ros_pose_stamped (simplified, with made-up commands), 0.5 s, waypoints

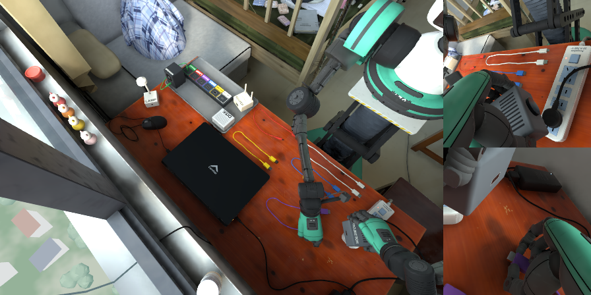R 597 91 3, -11 14 -98, 72 69 2, 7, tips 19 31 107, 18 61 109, 7 45 62, -10 43 55, -22 42 50. L 520 185 121, 2 0 -100, 74 67 1, 69, tips 15 -5 124, 21 -89 125, 4 -90 125, -13 -90 122, -28 -92 108. Base. Camera 843 -87 878, -27 -31 -91, -70 71 -3
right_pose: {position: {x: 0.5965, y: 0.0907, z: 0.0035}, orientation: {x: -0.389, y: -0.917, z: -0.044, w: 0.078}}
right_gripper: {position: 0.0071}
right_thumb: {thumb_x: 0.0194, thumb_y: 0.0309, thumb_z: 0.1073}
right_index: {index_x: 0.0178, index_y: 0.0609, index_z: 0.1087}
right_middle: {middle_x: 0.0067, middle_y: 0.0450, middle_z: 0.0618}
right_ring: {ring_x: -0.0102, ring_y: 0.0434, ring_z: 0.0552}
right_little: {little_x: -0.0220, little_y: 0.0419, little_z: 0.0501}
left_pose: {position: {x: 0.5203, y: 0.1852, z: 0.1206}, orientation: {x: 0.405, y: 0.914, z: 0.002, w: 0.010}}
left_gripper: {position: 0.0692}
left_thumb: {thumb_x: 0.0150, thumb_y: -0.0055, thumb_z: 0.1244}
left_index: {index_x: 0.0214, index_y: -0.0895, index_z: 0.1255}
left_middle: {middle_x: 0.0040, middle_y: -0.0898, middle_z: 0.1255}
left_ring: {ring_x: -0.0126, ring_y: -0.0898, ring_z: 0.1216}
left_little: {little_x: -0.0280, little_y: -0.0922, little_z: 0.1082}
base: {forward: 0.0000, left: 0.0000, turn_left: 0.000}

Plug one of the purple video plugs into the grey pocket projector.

right_pose: {position: {x: 0.5968, y: 0.0902, z: -0.0004}, orientation: {x: -0.389, y: -0.917, z: -0.044, w: 0.078}}
right_gripper: {position: 0.0000}
right_thumb: {thumb_x: 0.0193, thumb_y: 0.0459, thumb_z: 0.0991}
right_index: {index_x: 0.0216, index_y: 0.0438, index_z: 0.0979}
right_middle: {middle_x: 0.0067, middle_y: 0.0450, middle_z: 0.0619}
right_ring: {ring_x: -0.0104, ring_y: 0.0436, ring_z: 0.0551}
right_little: {little_x: -0.0215, little_y: 0.0419, little_z: 0.0501}
left_pose: {position: {x: 0.5197, y: 0.1850, z: 0.1212}, orientation: {x: 0.400, y: 0.916, z: 0.005, w: 0.012}}
left_gripper: {position: 0.0543}
left_thumb: {thumb_x: 0.0169, thumb_y: -0.0664, thumb_z: 0.1043}
left_index: {index_x: 0.0202, index_y: -0.0545, index_z: 0.1193}
left_middle: {middle_x: 0.0044, middle_y: -0.0710, middle_z: 0.1223}
left_ring: {ring_x: -0.0120, ring_y: -0.0809, ring_z: 0.1216}
left_little: {little_x: -0.0274, little_y: -0.0894, little_z: 0.1089}
